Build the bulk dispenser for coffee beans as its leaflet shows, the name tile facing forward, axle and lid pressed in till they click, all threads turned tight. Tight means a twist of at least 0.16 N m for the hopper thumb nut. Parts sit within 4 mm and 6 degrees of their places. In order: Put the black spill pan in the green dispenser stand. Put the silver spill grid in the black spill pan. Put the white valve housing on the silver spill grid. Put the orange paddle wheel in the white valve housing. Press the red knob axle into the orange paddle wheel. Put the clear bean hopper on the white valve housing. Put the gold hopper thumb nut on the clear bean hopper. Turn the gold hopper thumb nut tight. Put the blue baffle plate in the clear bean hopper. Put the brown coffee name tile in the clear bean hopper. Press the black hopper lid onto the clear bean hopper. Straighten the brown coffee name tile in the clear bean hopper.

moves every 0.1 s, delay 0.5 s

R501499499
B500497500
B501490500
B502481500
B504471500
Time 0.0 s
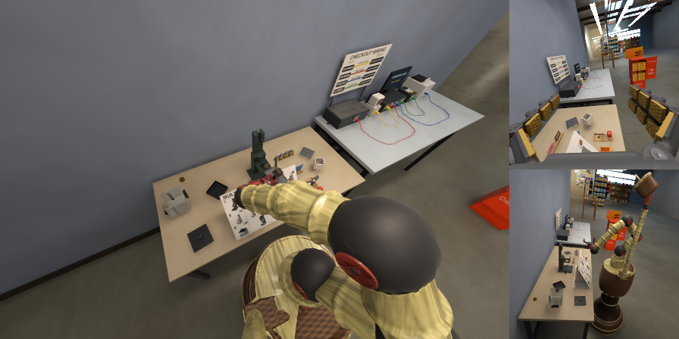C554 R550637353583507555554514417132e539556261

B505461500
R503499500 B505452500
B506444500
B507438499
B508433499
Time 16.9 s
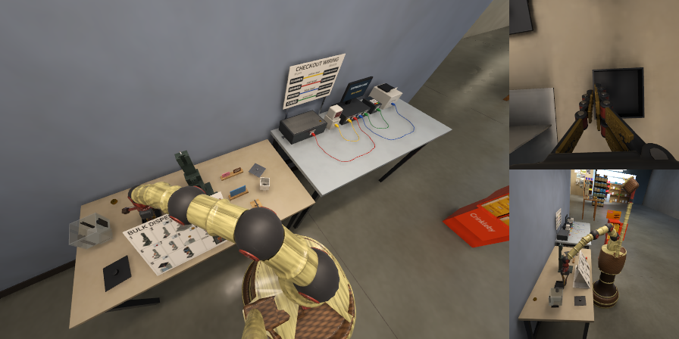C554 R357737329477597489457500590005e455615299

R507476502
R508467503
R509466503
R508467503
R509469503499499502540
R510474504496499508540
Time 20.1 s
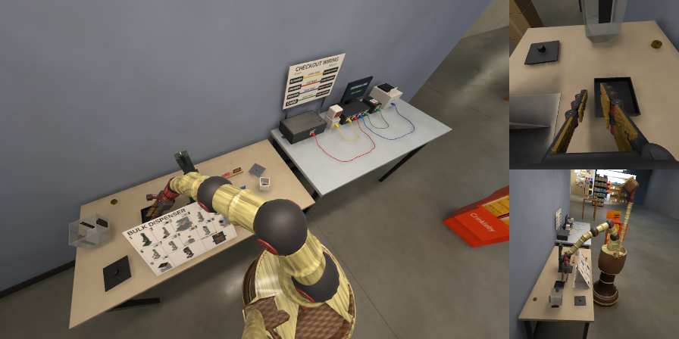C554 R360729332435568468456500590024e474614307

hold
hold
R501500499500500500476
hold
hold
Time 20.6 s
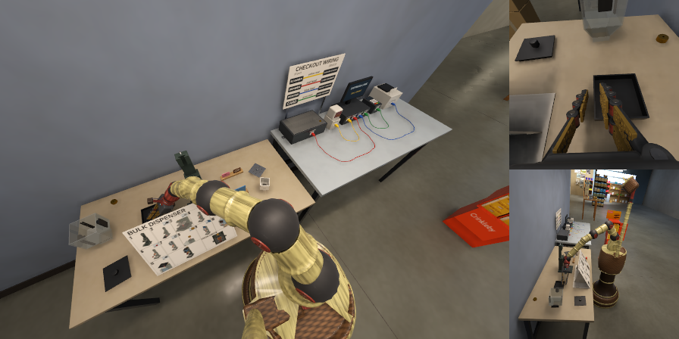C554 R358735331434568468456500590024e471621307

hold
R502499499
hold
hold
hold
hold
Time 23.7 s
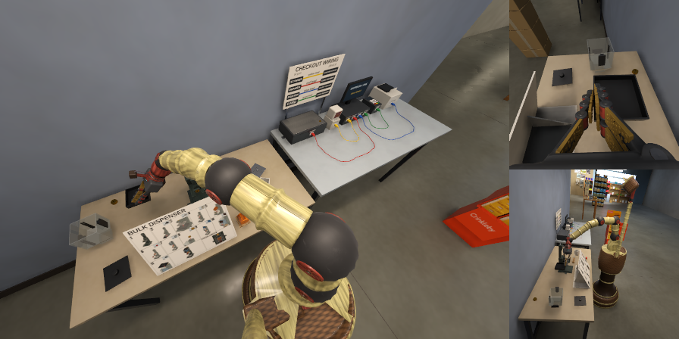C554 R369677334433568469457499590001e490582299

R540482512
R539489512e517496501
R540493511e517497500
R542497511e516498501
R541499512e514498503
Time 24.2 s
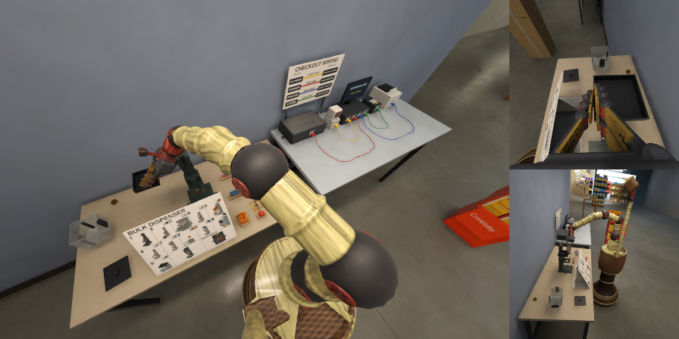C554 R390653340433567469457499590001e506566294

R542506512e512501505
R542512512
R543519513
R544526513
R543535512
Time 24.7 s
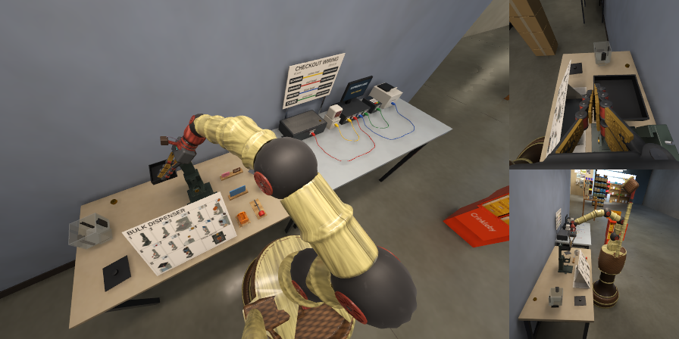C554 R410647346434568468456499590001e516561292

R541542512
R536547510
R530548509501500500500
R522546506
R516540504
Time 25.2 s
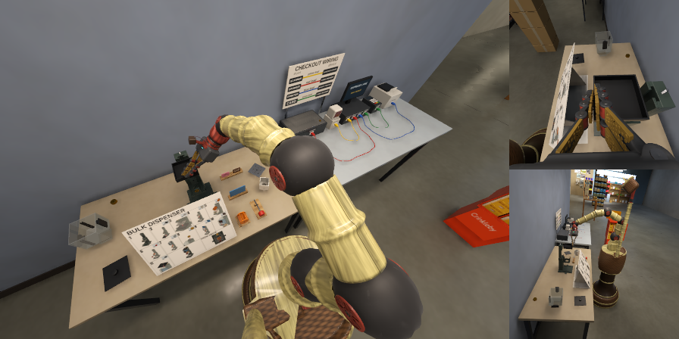C554 R431655353434568468456499590001e522562293

R512533502
R509530501
R507528501
R506527501
R505527501
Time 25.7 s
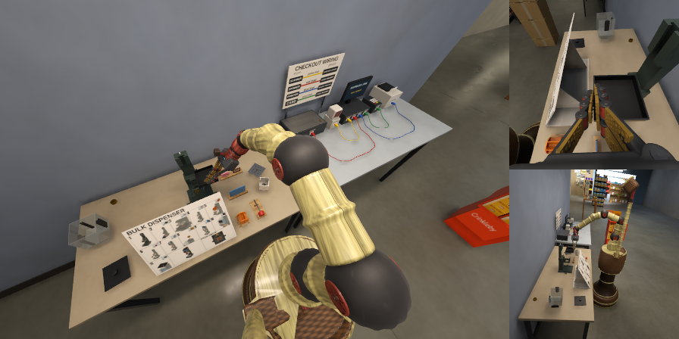C555 R447678358434567467455499589001e524570302

R504527500
R503528499
R503528500
R501529500
R499529499
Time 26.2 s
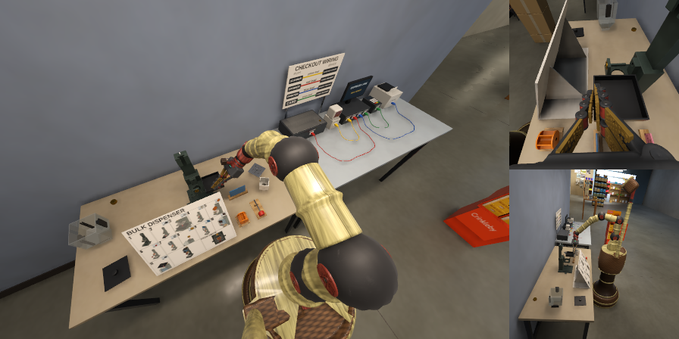C555 R451695359434568467455499589001e523577309

R495528498
R491526497501500500500
R488523497
R486521497
R486518498
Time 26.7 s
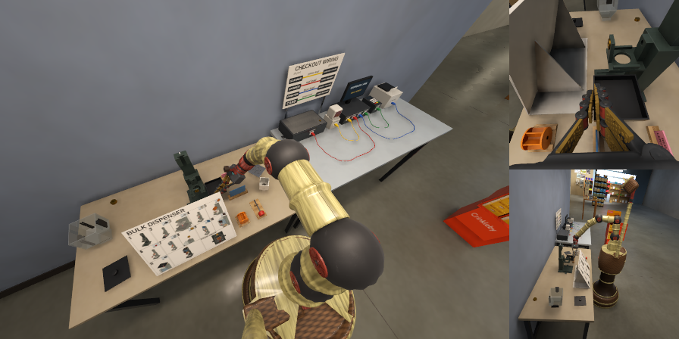C555 R452710360434568467455500589001e522586316

R487515497
R493508498
Re501514495
Re502511495
Re502509497
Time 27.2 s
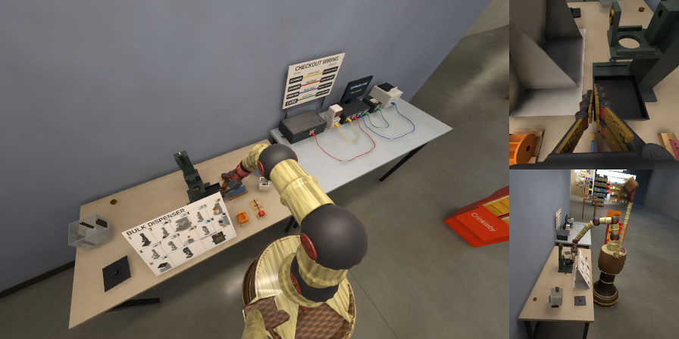C555 R447724359434568467455499589001e517596321

Re500507500
Re499507500
Re499507500
R500498500
hold
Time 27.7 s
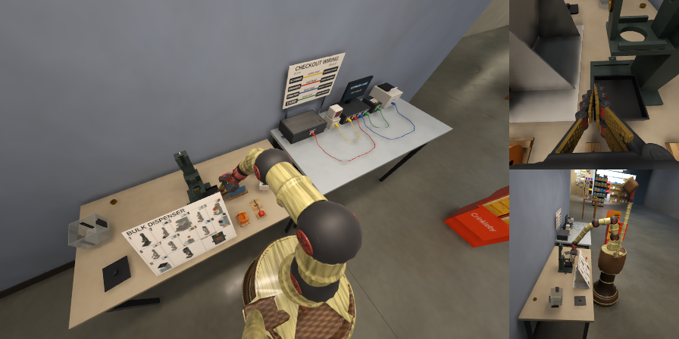C555 R443729358434568468455499589001e515600320

hold
Re500507500
hold
hold
R491499495
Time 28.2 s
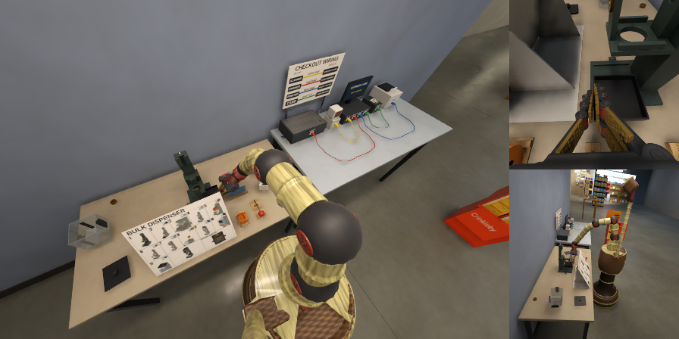C555 R443729358434568468455499589001e515600320

R481501492
R475502490
R476501490501500501500
R479499491
R483499492
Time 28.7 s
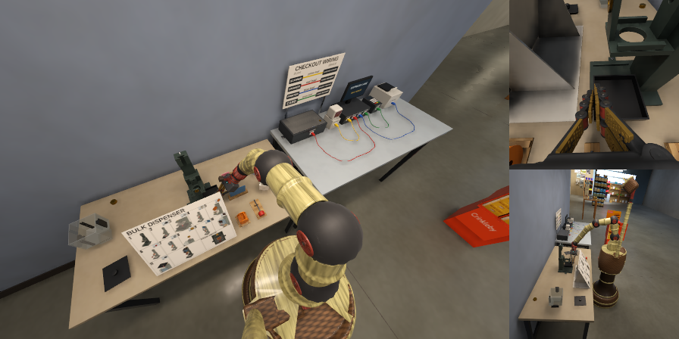C555 R443729359434568468455499589001e515601320

R490499496
hold
hold
hold
R501498499
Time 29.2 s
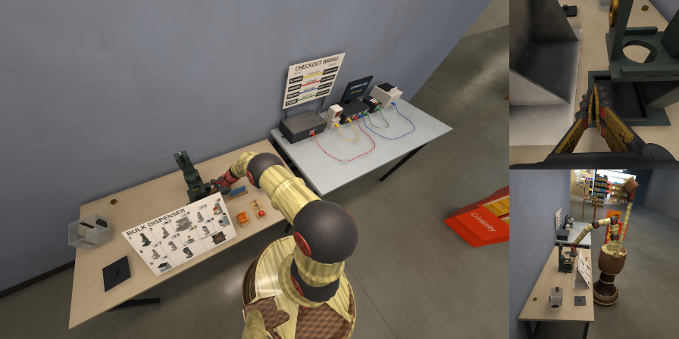C555 R432730354434568468454498589001e509602318

hold
R500498500
R500498501
R500500500
R501502500
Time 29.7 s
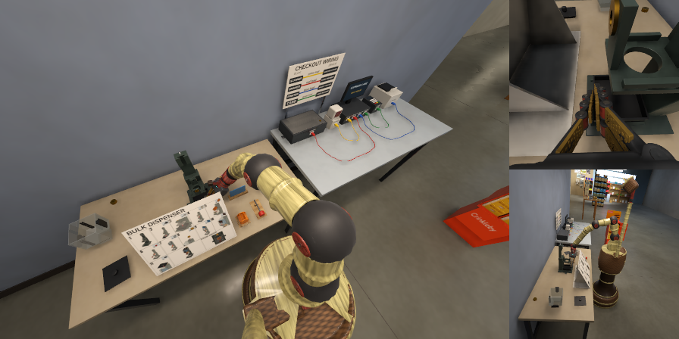C555 R429731354434568468455498589001e508603318

R501503499
R501503500
R501503499
R501503500
R502504499
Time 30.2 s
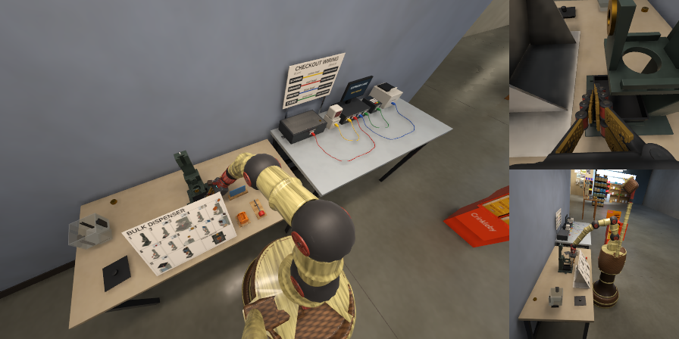C555 R428731354434568468455498589001e507603318

R501498499
hold
R501498499
hold
hold
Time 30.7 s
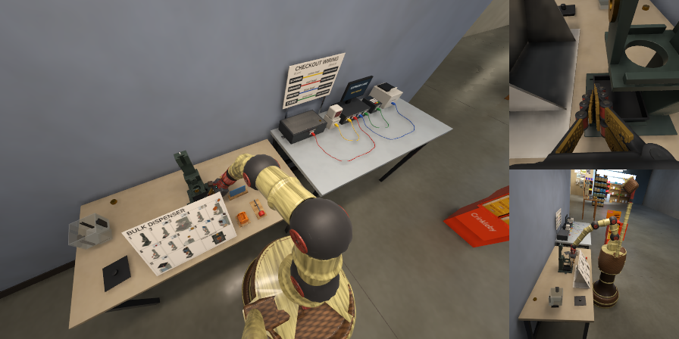C555 R428733354434568468455498589001e507605319

hold
R501498500500500500510
R501498500500500500509
hold
hold
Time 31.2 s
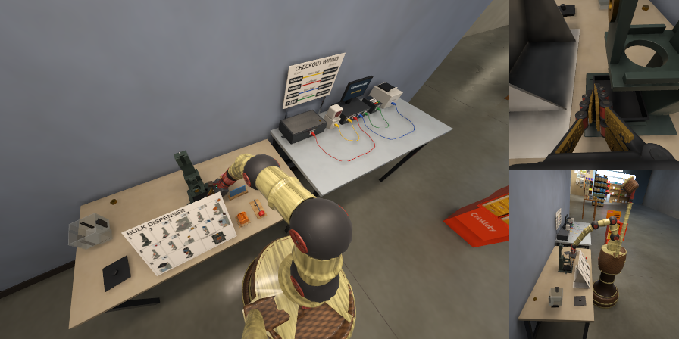C555 R428733354434568468455498589001e507604319

hold
hold
R501499499
hold
R504496500
R511489504
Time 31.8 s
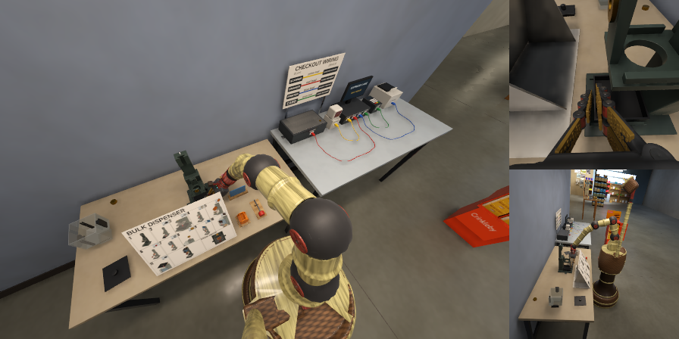C555 R428733354434568468455498589012e507604319

R518481508
R522475510
R524474510
R524474511500500501500
R522475511501505502540
R519476512501514504540
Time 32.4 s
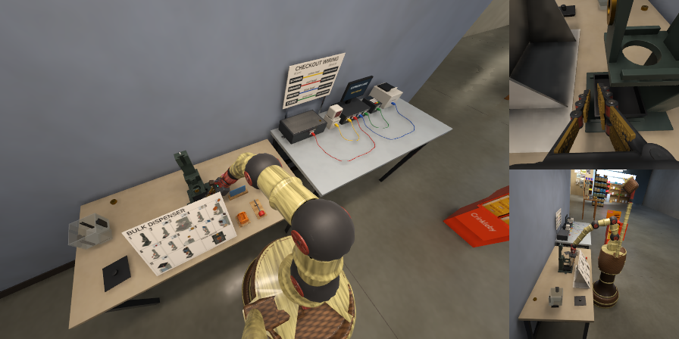C555 R431731355434568468455498589015e509603319

R517476513502523506540
R515477514503529508540
R514478515504531508540
R514479517505531508534
R513479518506530507500
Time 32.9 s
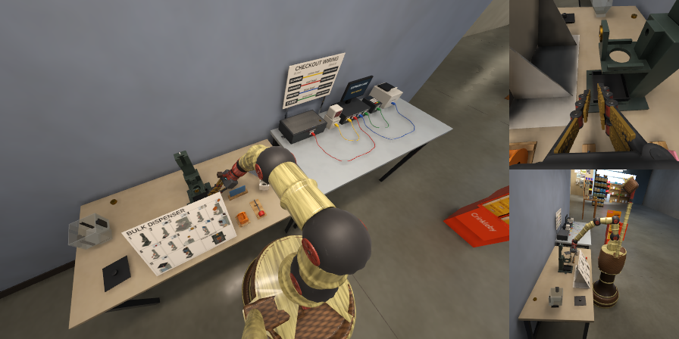C555 R442719361431567473460496592015e516594317

R512481516506528505500
R511483514505524504500
R510486511504518503500
R507489509503512502500
R504493504
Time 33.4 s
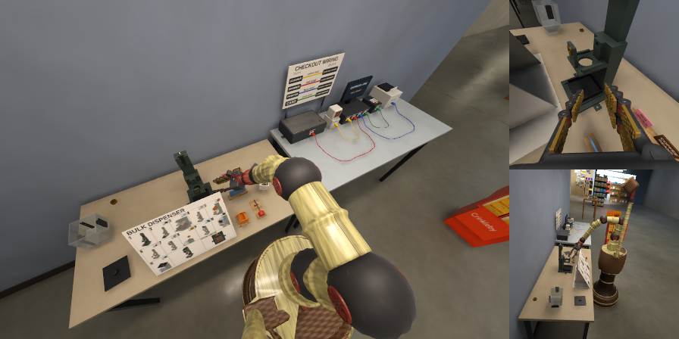C554 R449708370419556516511487599049e526586301

R501496501501502500500
hold
hold
B500498500
B502491500
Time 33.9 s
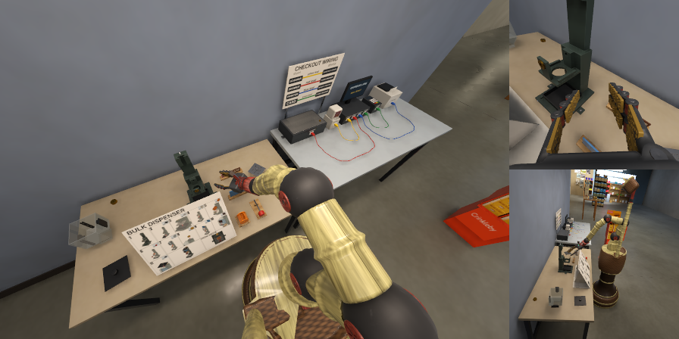C554 R453701376426550546543482589061e528581290

B504480501
B506468501
B508457501
B509448501
B511440501
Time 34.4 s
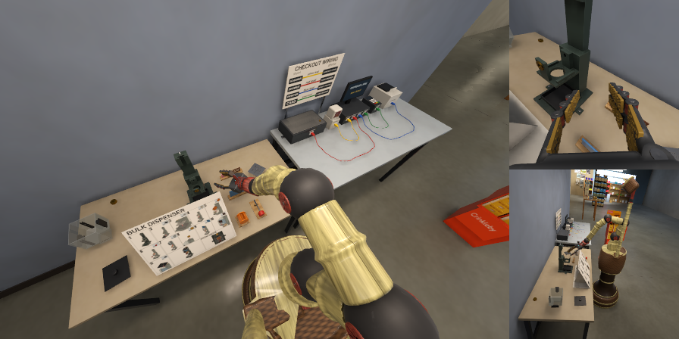C554 R453701376427550547544482588061e528580289

B512434501
B513431502
B512431502
B512434502
B511438501
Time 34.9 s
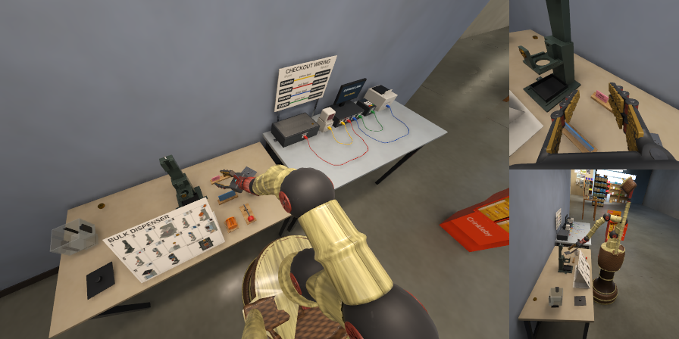C554 R454701376427550547544482588061e526580288

B510445501
B509453501
B507464501
B504475501
B502488500
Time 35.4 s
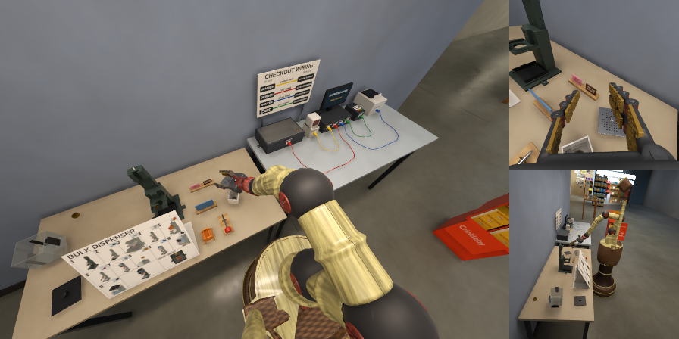C554 R453701376427550546544482588061e524581288

hold
hold
hold
hold
R503498500
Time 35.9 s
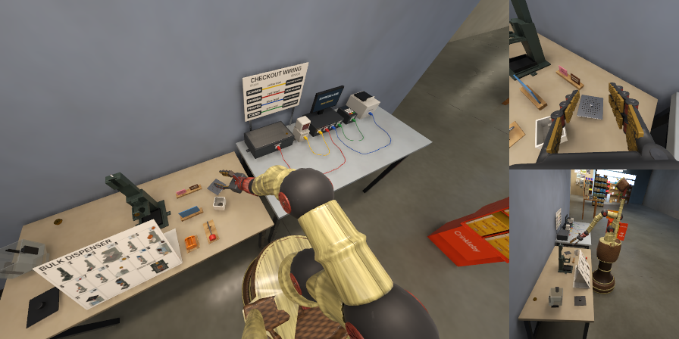C555 R452701375427550546543482588061e526581288

hold
hold
hold
R503509500
R505519500
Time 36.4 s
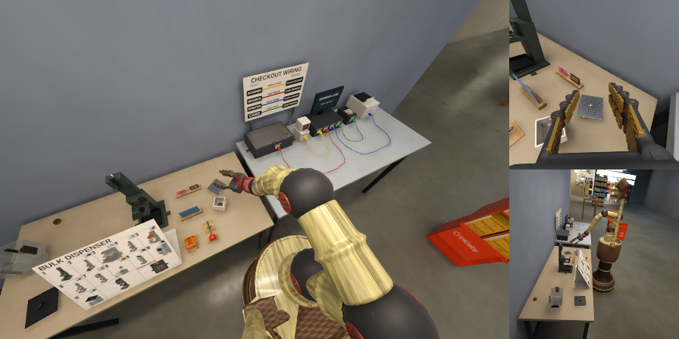C554 R453701376427550546544482588061e528581289

R504524500500501500500
R501518502500501500500
R500510500
hold
R501498499
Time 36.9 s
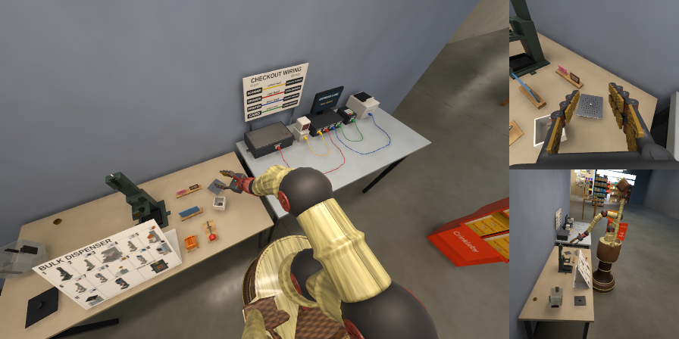C554 R454703376427550546543482588061e528581291

hold
R500500500500500500470
R496506503
R491512506
R488516508
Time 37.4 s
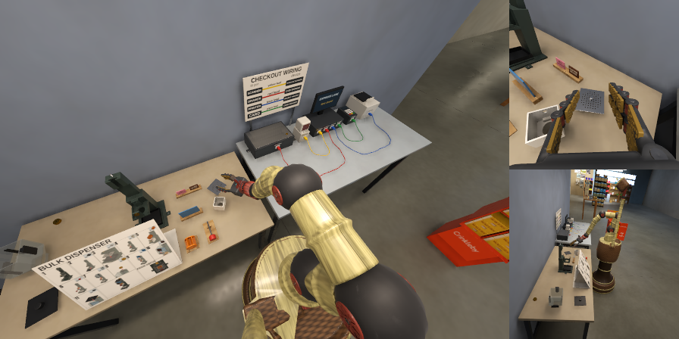C554 R454710376427550547544482588061e525586296

R488516508
R489516508
R489516507
R488517508
R489517508
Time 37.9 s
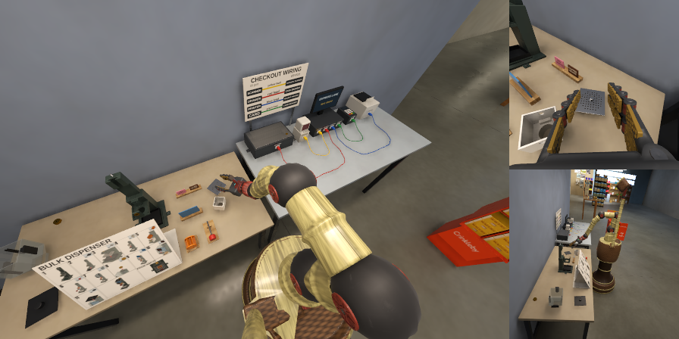C554 R451714378427550547544482588053e523588299

R491516506
R494514504
R497512502
R499511500
R501507499
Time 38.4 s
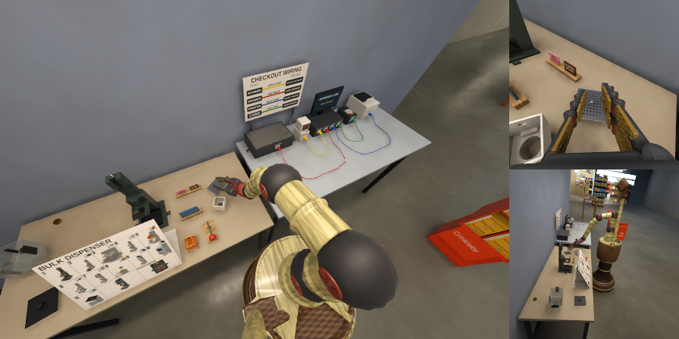C554 R444724383427550547544482588031e518597305

hold
hold
hold
hold
hold
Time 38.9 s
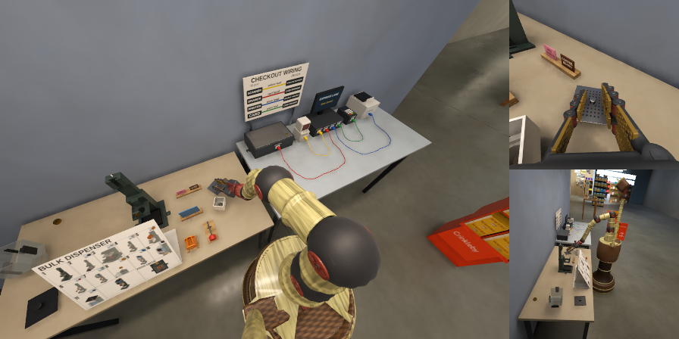C555 R441732384427550547544482588031e515604309

R500499500
R500501500
R501502500
R501501500
R501500499
R501501499
hold
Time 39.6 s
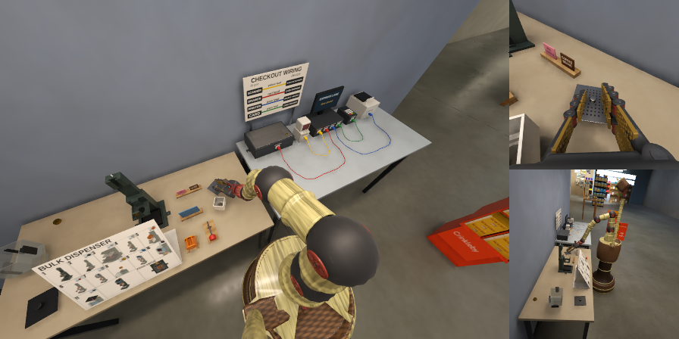C554 R441732385427550547544482588031e515605309

hold
R501498499
hold
hold
hold
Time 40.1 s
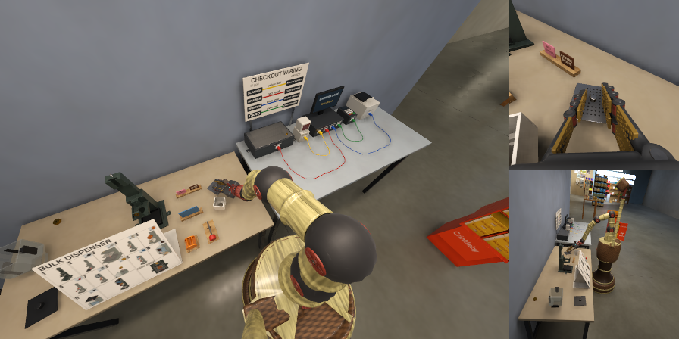C554 R441734385427550547544482588031e515606310

hold
hold
R502498499500500500468
hold
hold
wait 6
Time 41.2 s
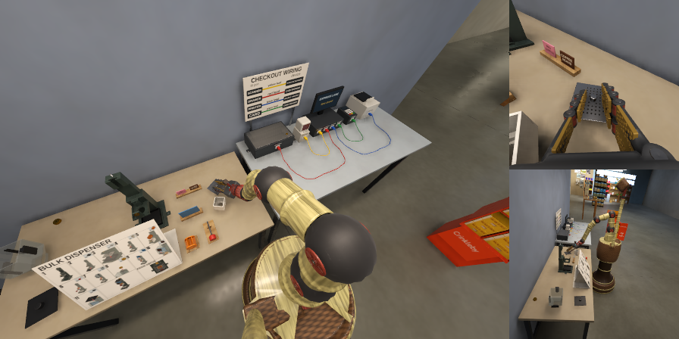C554 R441734385427550547544482588031e515606309

hold
hold
hold
R501494500
R501485500
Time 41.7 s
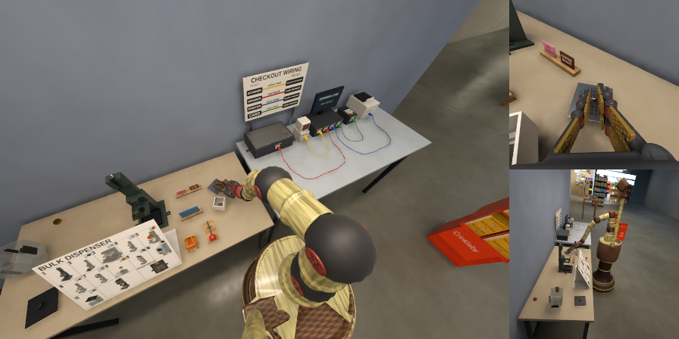C554 R441733385427550547544482588013e515606310

R500477500
R500475500
R501482499
R501490500
hold
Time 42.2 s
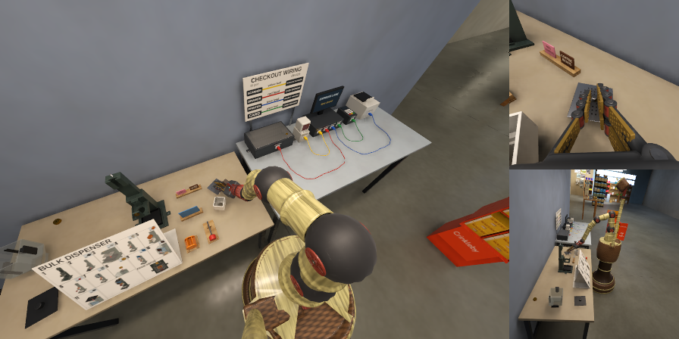C554 R441733385427550547544482588012e515606309

hold
hold
R495487495500498501500
R486477489500494500500
R472470481500488500500
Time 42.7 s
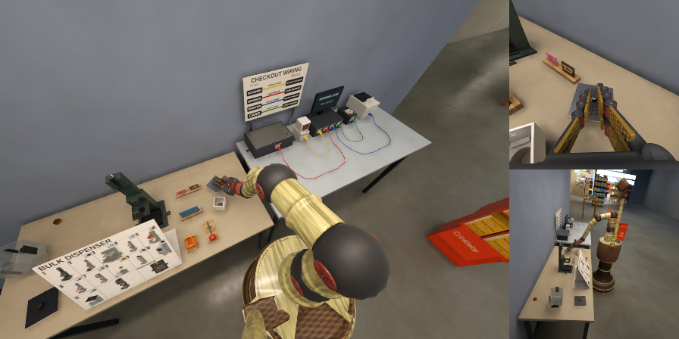C554 R441725385427550547544482588012e516599307

R461473472500481500500
R452477467500477501500
R449482465499476501500
R448486465499476501500
R450488464499477501500
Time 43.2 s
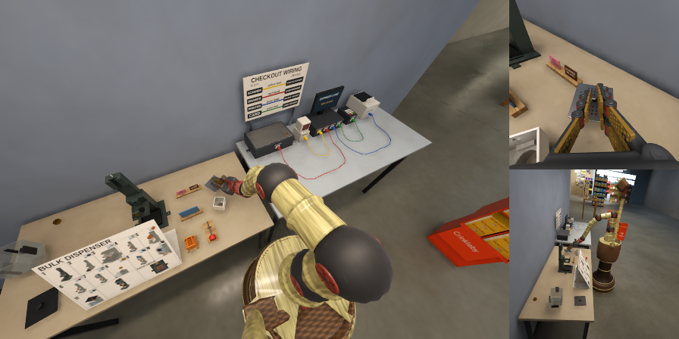C555 R439721383426550545541482589012e516596305

R453491465499478501500
R456493467499479501500
R459495470499480501500
R462496471499482501500
R465498473499483500500
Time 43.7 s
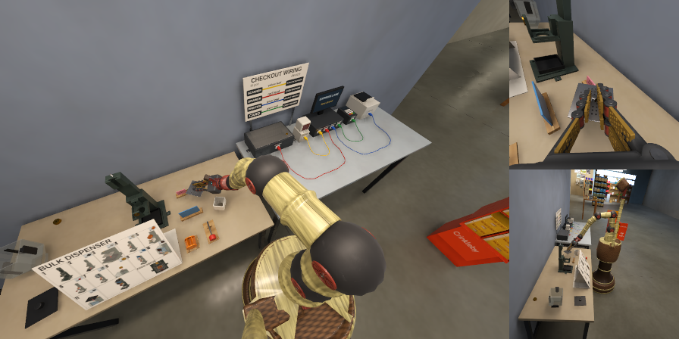C554 R415711368415550515507482598012e508591307

R467501473500484500500
R470505475500485501500
R476511479500486501500
R487517487499488501500
R496521494499492500500
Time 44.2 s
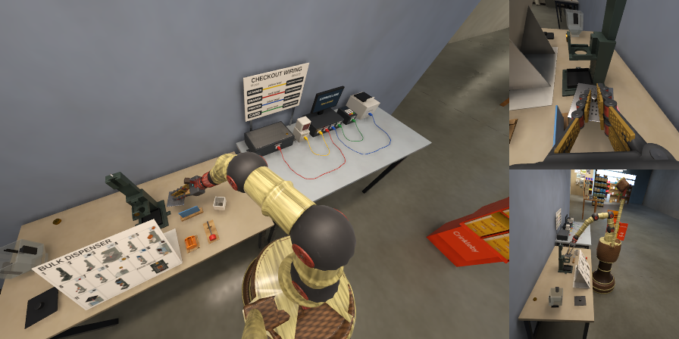C555 R393708352415550484473483595012e496593312

R495520495500496500500
R487515493
R482511492
R484509493
R491504496
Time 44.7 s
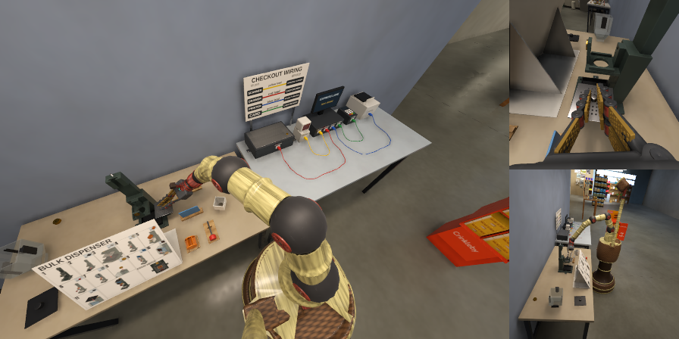C554 R379713341422550463449484585012e485603316

hold
hold
hold
hold
hold
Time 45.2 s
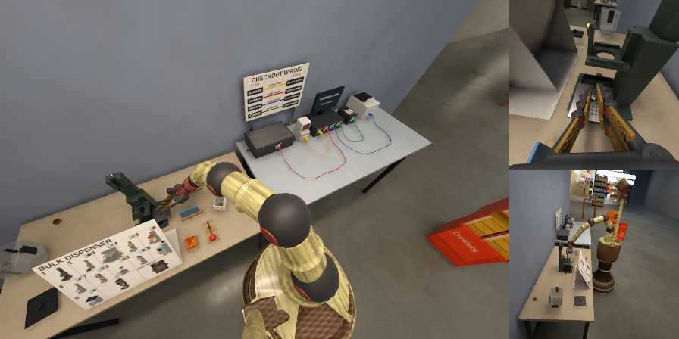C555 R373722338424550459446484583012e479611317

R491499496
R481499492
R475501489500500499500
R476501489
R479500491
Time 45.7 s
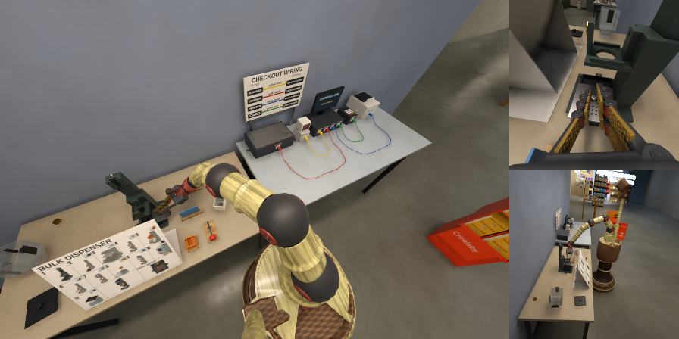C555 R372723338423550460446484583012e479612317

R483498492500500500500
R491499495
R497497498
hold
hold
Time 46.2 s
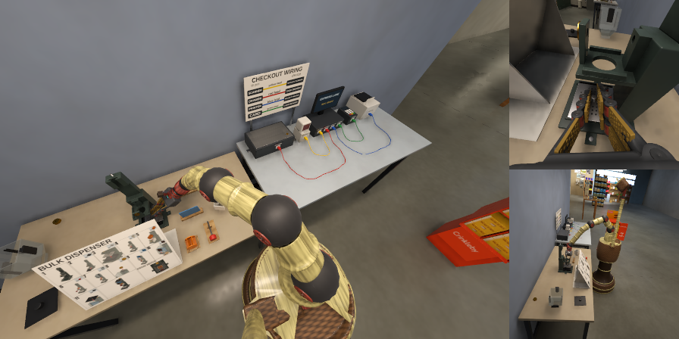C555 R361724334424551459446485583012e474615315

hold
hold
R501498500
R500499500499500499500
R500500500
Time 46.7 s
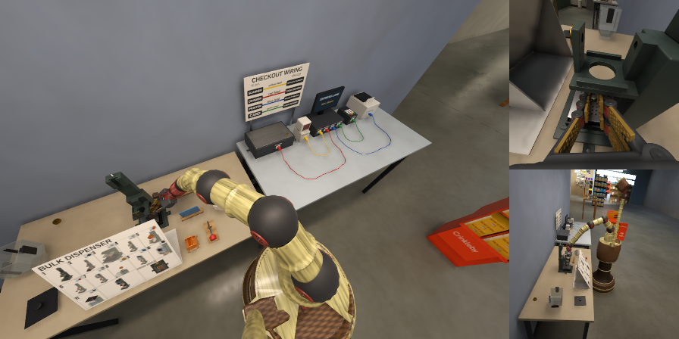C555 R358724333424551459446485583012e471616314

R501502499
R502503499
R502503499
R501503499
R501504499
R501504499
R502504500
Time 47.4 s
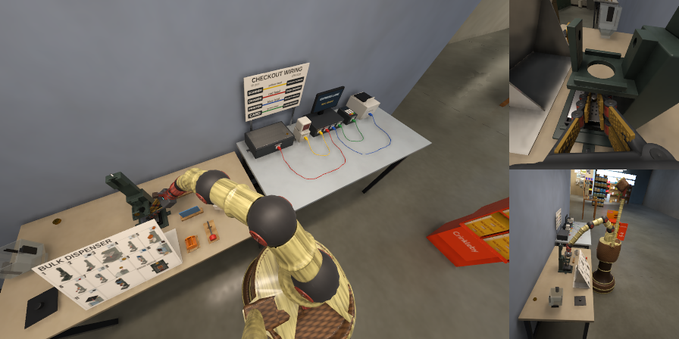C555 R357725333425551459445487583012e470617314

R502503500
R501503499
R501503499
R501504499
R501498499
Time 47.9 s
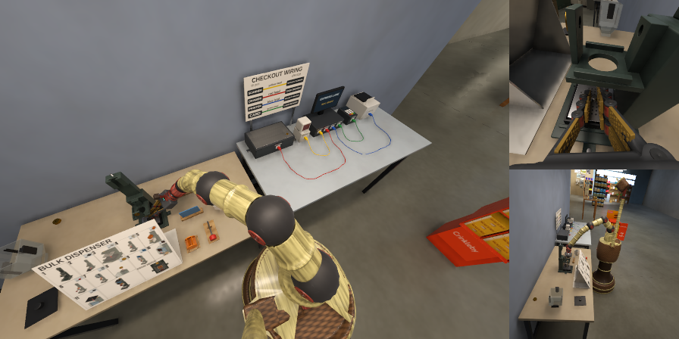C555 R357728333425551459445487583012e470620315

hold
hold
hold
hold
hold
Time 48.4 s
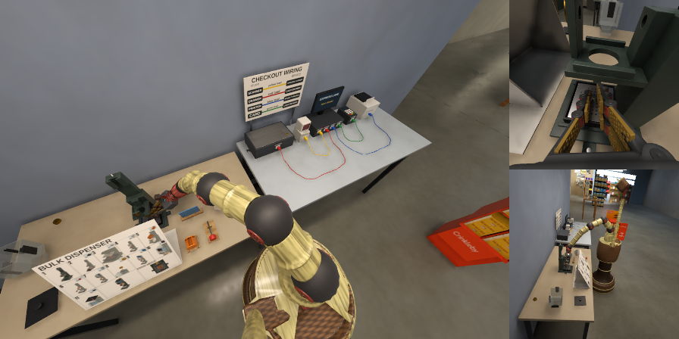C554 R357730333425551458445487583012e469622315

R502498499500500500513
hold
hold
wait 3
R503497501
R511491505
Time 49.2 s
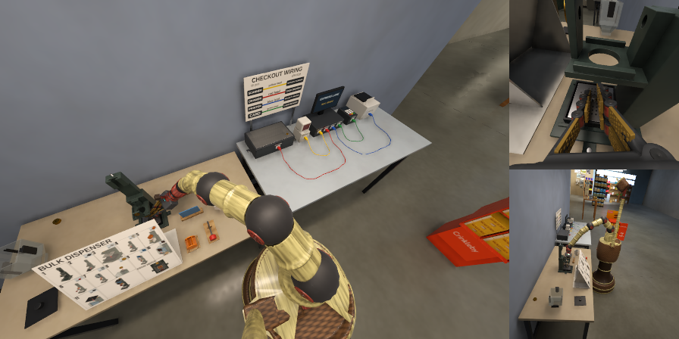C555 R357730333425551459445487583012e470621315

R519485509
R525480513
R527480513
R527479513500500499500
R527480513501501498540
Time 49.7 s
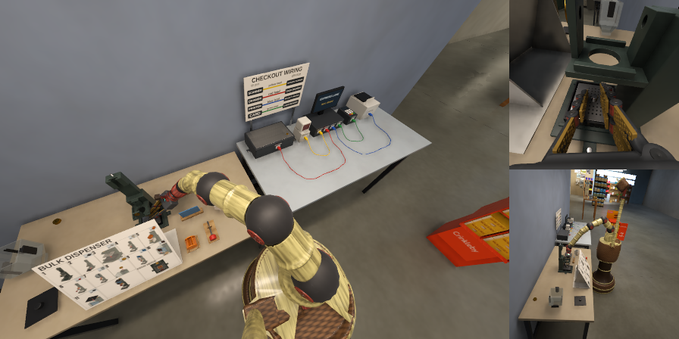C554 R358730333425551459445487583025e470621315

R529480512502503496540
R532479511503505493540
R538477510505508488540
R543476510506511484540
R546475508506513482540
